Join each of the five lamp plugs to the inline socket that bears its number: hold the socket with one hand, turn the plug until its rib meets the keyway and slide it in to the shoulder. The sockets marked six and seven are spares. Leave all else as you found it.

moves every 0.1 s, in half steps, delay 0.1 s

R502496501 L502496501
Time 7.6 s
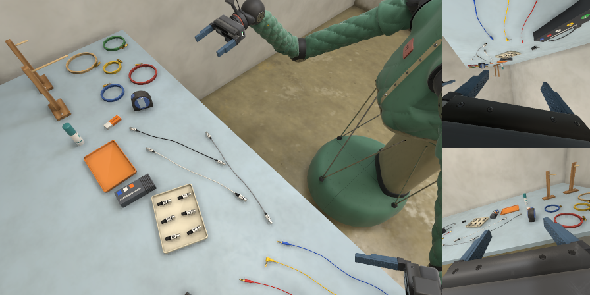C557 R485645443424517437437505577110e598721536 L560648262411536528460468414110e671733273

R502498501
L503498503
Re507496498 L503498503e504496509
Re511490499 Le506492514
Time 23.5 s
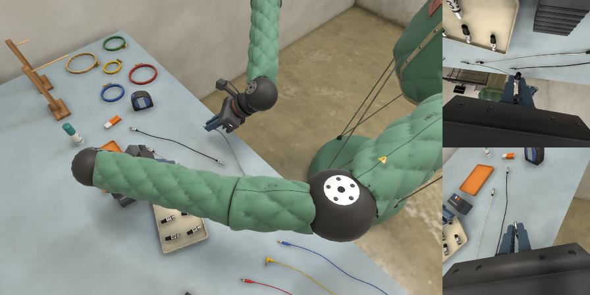C557 R485670376429570505517510598009e551607495 L464666340568565534457498590010e549607289

R504488493503460513500 L522494550505492491500e485516523
R504488495501460511500e503490534 L520492547505492491500e485514523
R504486493501460511500e506488533 L522492548505494491500e488516522
R502486494503462513500e505490535 L522494548505494491500e490522522
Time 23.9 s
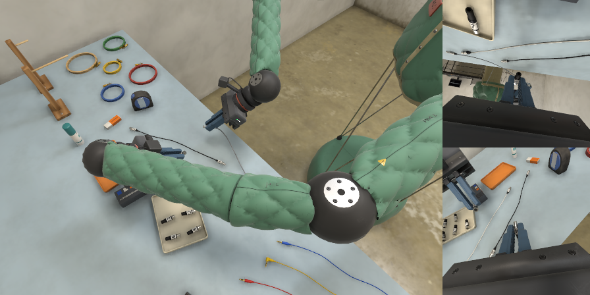C557 R486668375424563486488508599009e552603503 L468665350570559539452499588010e549609288

R504488495503462513500e504496530 L522494548505492491500e488520522
R504490495501462513500e507496529 L521494545505492489500e488520522
R503490497501466511500e505496526 L518492540505494491500
R503492497502472509500 L515494535504494493500
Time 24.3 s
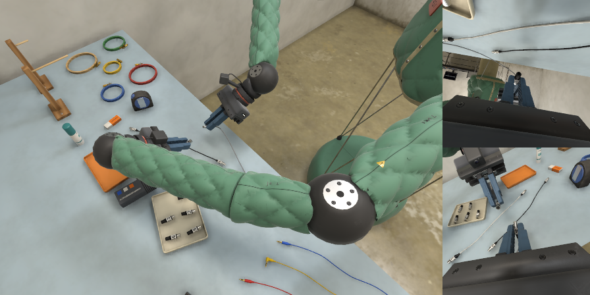C557 R486665373425557466461504592009e553600511 L472664359572553544448499585010e549610288

R502490499500480506500 L512492524504496495500
R503494497501486504500 L510494517503496497500
R502494499501490502500 L508494510
L505496505501498498500
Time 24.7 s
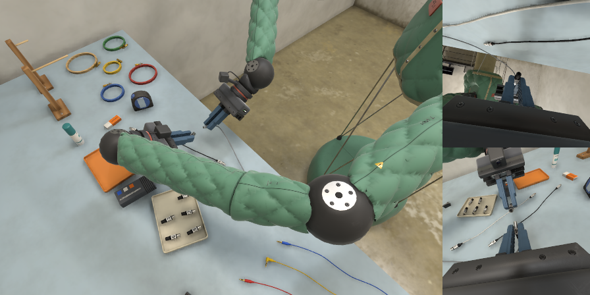C557 R486665373429554455447501585009e554599515 L474664365573549548446499584010e549612288

L503496503
hold
R503498503
hold
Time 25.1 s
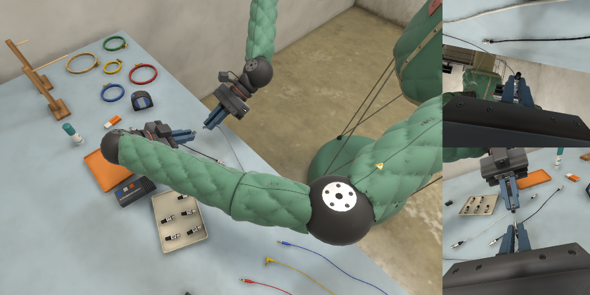C557 R486664372429554454445500584009e554598515 L474664365573548549445500583010e549612288

hold
hold
R489480495
R475464491e494480478
R468454487e493472471
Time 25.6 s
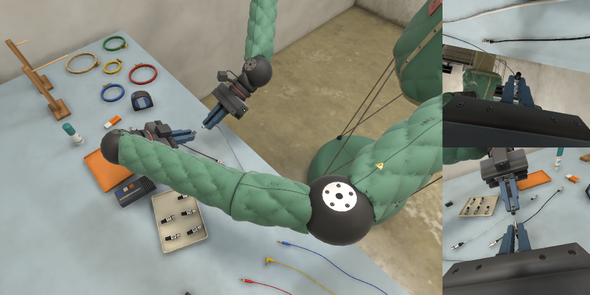C557 R484662372429554454445500584009e554597515 L474664365573548549445500583010e549612288

R470456488e495472474
R476464489e495480474
R483474493e497488481 L503498503
R490480497e497496482
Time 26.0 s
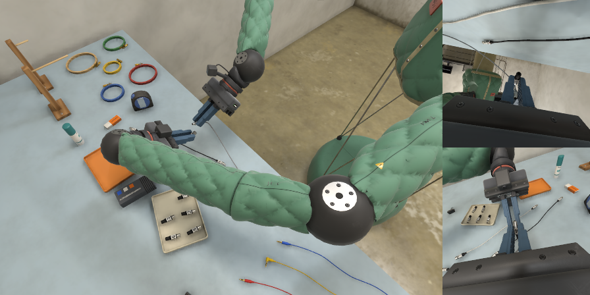C557 R478655369430554454445500584009e554591511 L474664365573548549445500583010e549612288

R496488499e497504487
Re497504487
R504498501
hold
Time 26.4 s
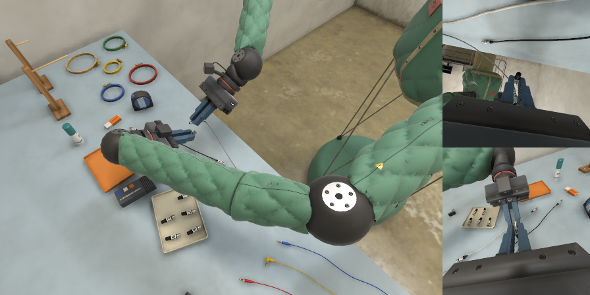C557 R477654369429554454445500584009e553589510 L474664365573548549445500583010e549612288

hold
hold
R506502502493500494500 L502496501504502507500
R510506503488500484500 L501494502506504514500
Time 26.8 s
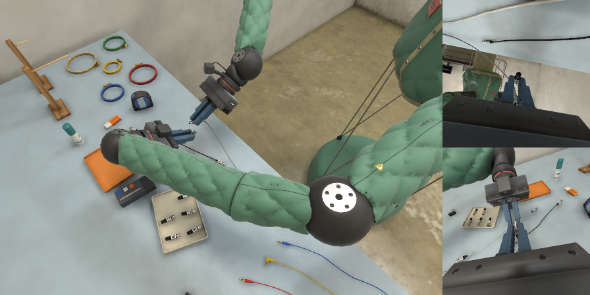C557 R477654369430554454445500584009e553589510 L474664365573548549445499583010e550612288

R513508506482502476500e500516506 L499492502511504522500
R515508506479502471500 L499492502513504527500
R515508504477502469500 L499492502515504529500
R514510502476502468500 L499494504515504529500
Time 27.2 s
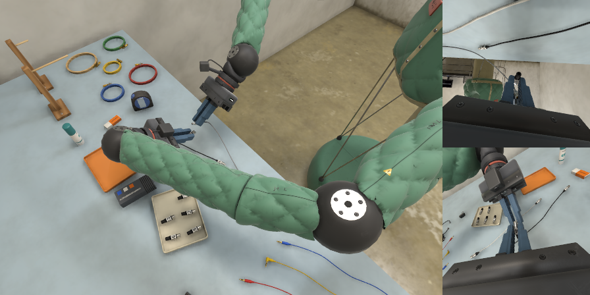C557 R479656370439559447448520583009e554591514 L474663365566555551449484584010e552611285

R512510501476502468500e500520506 L498492501515504529500
R510510503477502469500e499514502 L499492502515504529500
R508506500477502469500e499508498 L499490502515504529500
R508508500477502469500e499512498 L501492502515504529500
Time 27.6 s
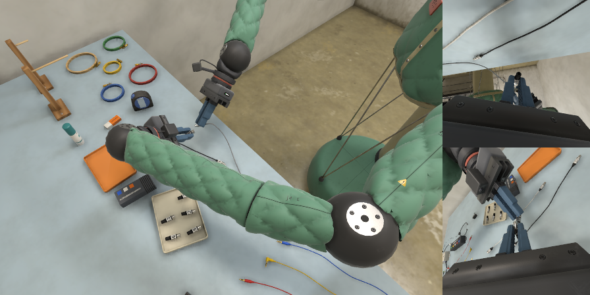C557 R481658370451561438457545578009e555595518 L473662366556562555457465583010e556611280

R506504500477502469500e499514496 L499490502515504529500e509504490
R502506501477502469500 L499492502513504528500e509500490
R500502500480502474500 L499490502512502524500
R502506501483502479500 L501494502511502520500
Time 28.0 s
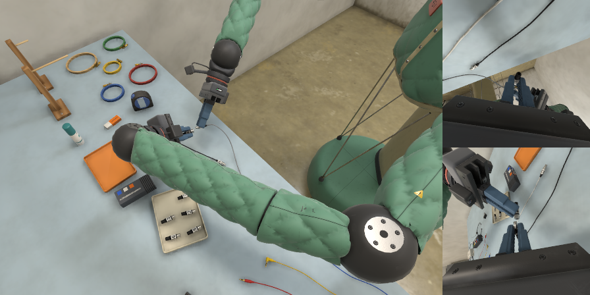C557 R481660369463560429471565570009e555596519 L472661366545566560468449580010e560611274

R502502501487500486500 L502492501508502515500
R504500499491500489500 L501494502506502510500
R504498501
R504498501497500497500e497520487 L502496501501500502500
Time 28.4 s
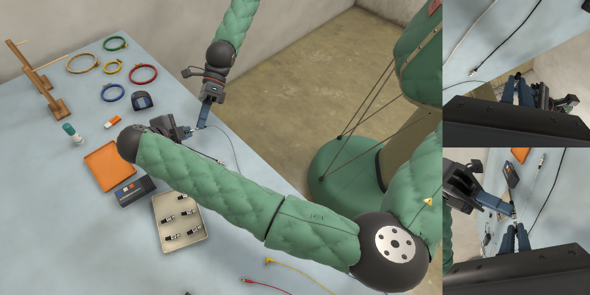C557 R481661369469557424478574564009e556602521 L472661366540566563474442577010e563611271

Re496516484 L502496501
hold
hold
hold
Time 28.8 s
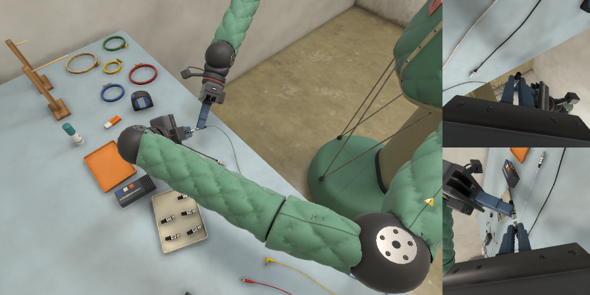C557 R480661369469557423479574563009e556602521 L472661366539566564474441577010e563611271

hold
R504496501
R502496501
R499496498502500501500
R497496497
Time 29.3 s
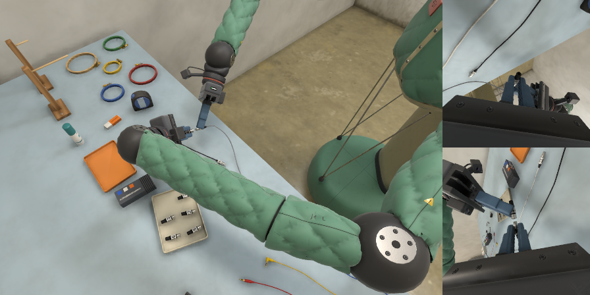C557 R480661369469557423478574563009e556603521 L472661366539566564474442577010e563611271

R497496497
R498496499
R498496499
R498496499
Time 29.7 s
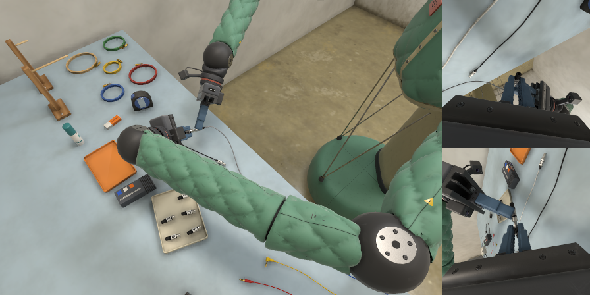C557 R479661368470557424478574564009e556603519 L472661366539566564474442577010e563611271

R496496499
R496496499
R494496498
hold
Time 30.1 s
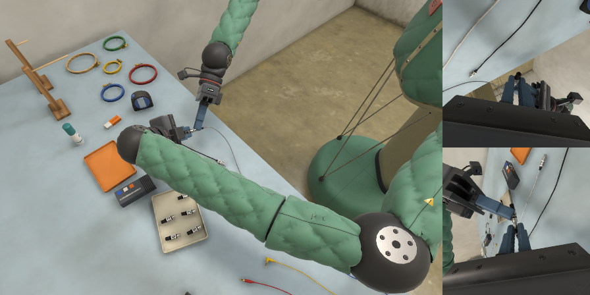C557 R478661368470557424478574564009e556603519 L472661366539567564474442577010e563611271

R496496499
hold
hold
R496496499
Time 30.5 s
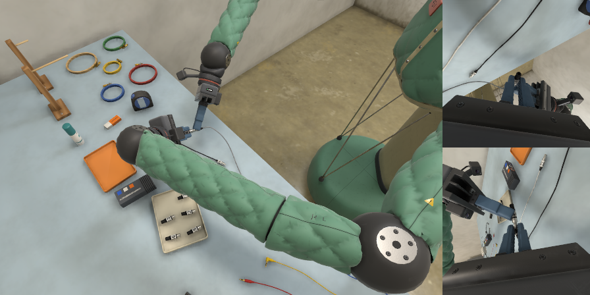C557 R478661368470557424478574564009e556604518 L471661365538567564474442577010e563611271

R494496498498502501500
R494496498492502500500
R494496498488502497500
R494498498487502496500
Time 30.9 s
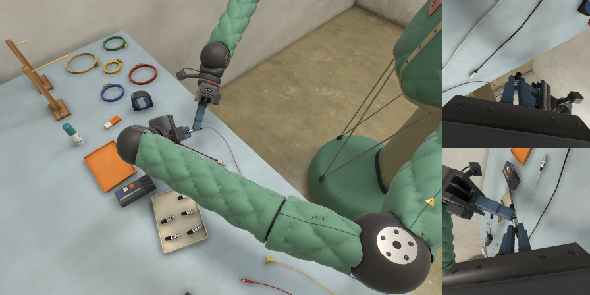C557 R477661367471556423479575563009e556606519 L471661365538567564474441577010e563611271

R494496500487502496500
R492498500494502500500
R488496499503502503500
R487496496
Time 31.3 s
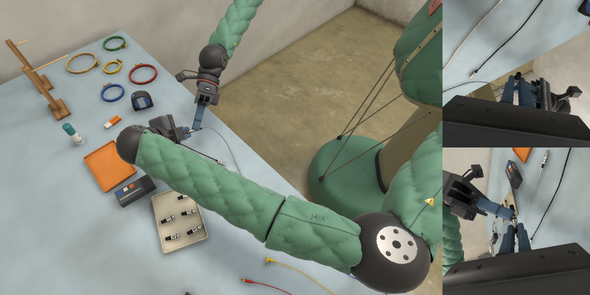C557 R477661367473551418481580557009e557613520 L471661365538567564474442577010e563611271

R489496495
R492496498
R492496500
hold
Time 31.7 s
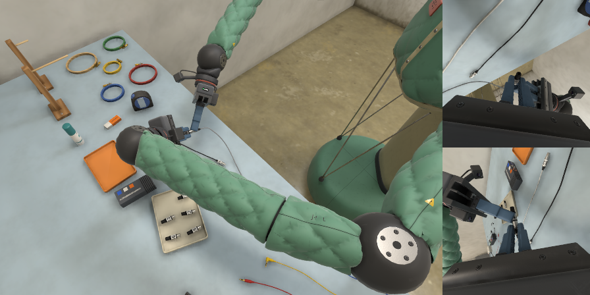C557 R476661367473553420480579559009e556612519 L471661365538567564474442577010e563611271

hold
hold
hold
R499498502
R505498504
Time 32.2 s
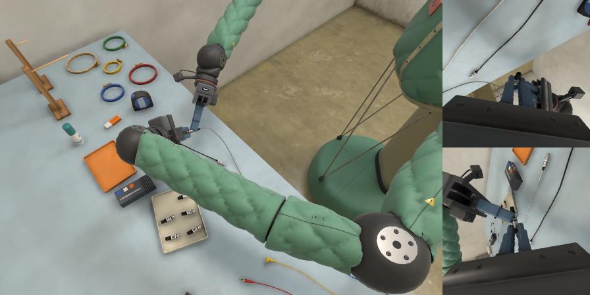C557 R476661367473553420480579558009e556612519 L471661365538567564474442577010e563611271

R509498505
R511496505501502502500
R510496503
R508496502
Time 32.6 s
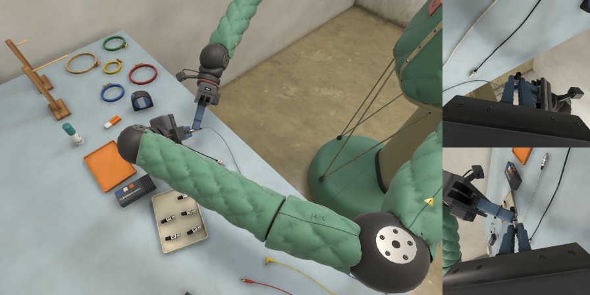C557 R477661368471553420480578559009e556610520 L472661366539566564474441577010e563611271

hold
hold
R504496501
R502496501 L502496501499500502515
hold
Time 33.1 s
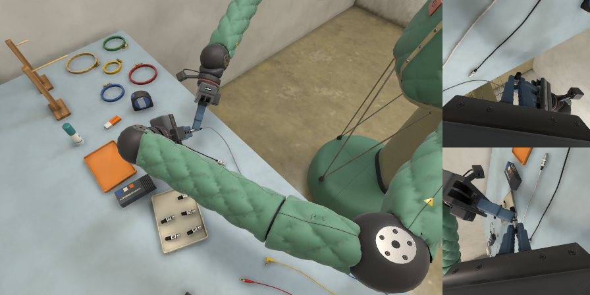C557 R477661368471553420480578559009e556609520 L472661366539566564474441577010e563611271

L502496501
hold
hold
hold
L494480486500502500500
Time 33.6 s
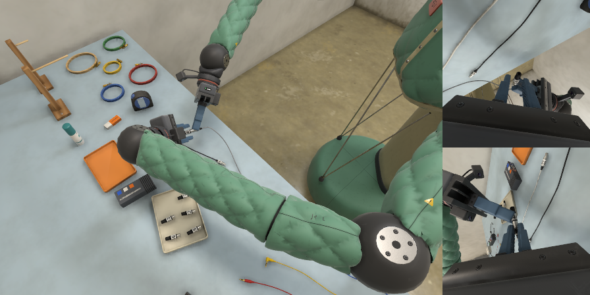C557 R477661368471553420480578559009e556610520 L472661366539567564475441577025e563611271

L485464473499506502500
L487464473498516506500
L492476483497528510500
R504500509506506500500 L495484488497536512500
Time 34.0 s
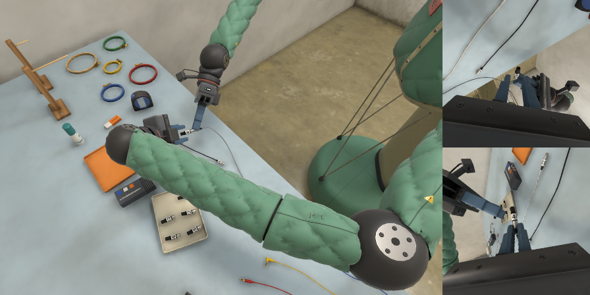C557 R477661368471553420480578559009e556610520 L470656361542568560482441579025e562610272

R505506518515512500500 L495486488497538512500
R507510529523518500500 L498488485495538511500
R507514535530522498500 L500490485494538513500e463494544
R507512543532526498500 L498490483496540513500e465492542
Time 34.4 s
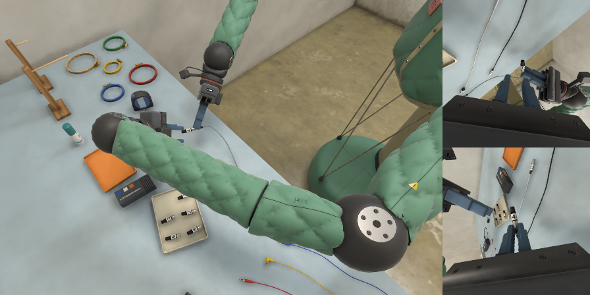C557 R477664372464562430486571569009e555598519 L468654358550573546509443582025e557608278

R506512545532526498500 L498492483497538512500e468492539
R506514547532526498500 L498496483497538512500e471498538
R506514545532524496500 L499496481497538512500e474498534
R507512543532524496500 L499496481496538513500e477494529
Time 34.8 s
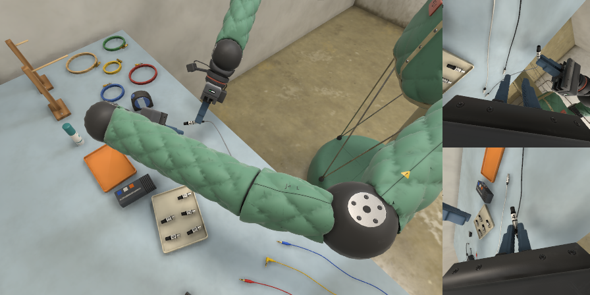C557 R478667381455575452501554584009e555585516 L467653354554578531535446576025e553606282

R507516543532526498500 L501500480494538513500e480490526
R508516539532526498500 L501498480495538511500e480478526
R506514539532526498500 L500498479497538512500e483474522
R505520535532524496500 L500502479496536513500e487474517
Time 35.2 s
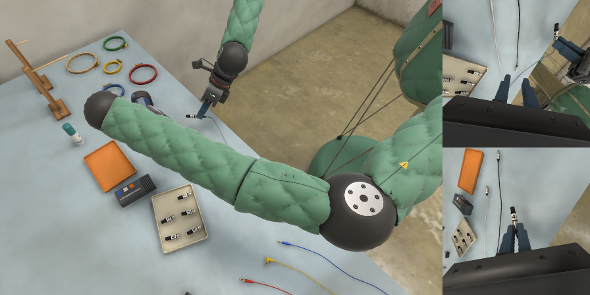C557 R479671389450584478518535592009e555576510 L467654350554583514559452565025e551602284

R506524533532524496500 L500504477496538513500e487472515
R506528524532524496500 L500502477497538512500e488476513
R505528520532524498500 L502502478497536512500
R505526512527522499500 L503504480497532512500
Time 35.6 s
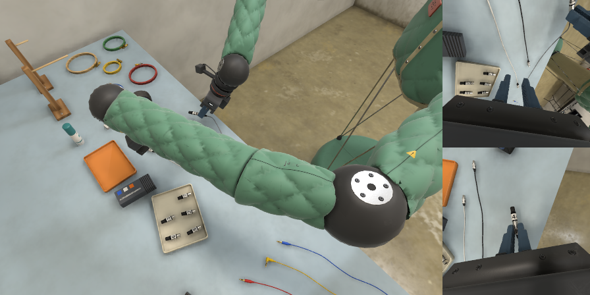C557 R479677395450587506534514593009e553572498 L466655345548588499578459547025e551595284

R504524507521518500500 L502504484497526510500
R503520505515512500500 L501502490498518506500
R503518503509506498500 L502500494499512504500
R503514503 L502498499499508502500
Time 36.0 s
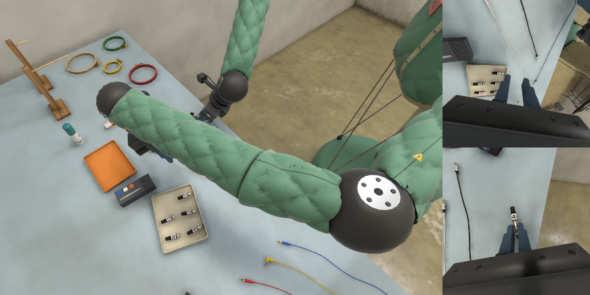C557 R479682396453585523545501589009e552573486 L466657341542590490587464534025e553594282

R501508502500502500516 L502496501499504502500
hold
R504498499500500500500
L504496501
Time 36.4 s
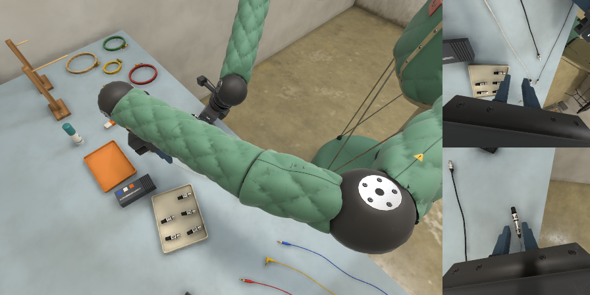C557 R479684396453585524546500589025e552575485 L466657341540591489588465531025e553594282

hold
hold
hold
hold
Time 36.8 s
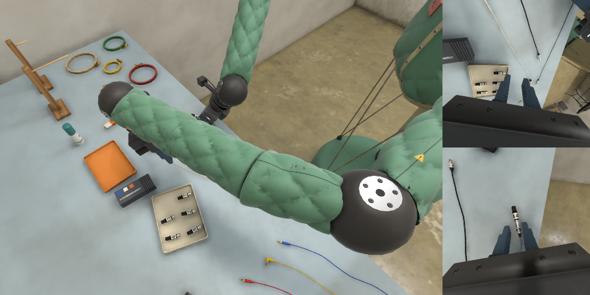C557 R480684396453585524546500589025e552575485 L466657341540591489588465531025e553594282

hold
hold
hold
R502494501500500500507 L501496502498500499507
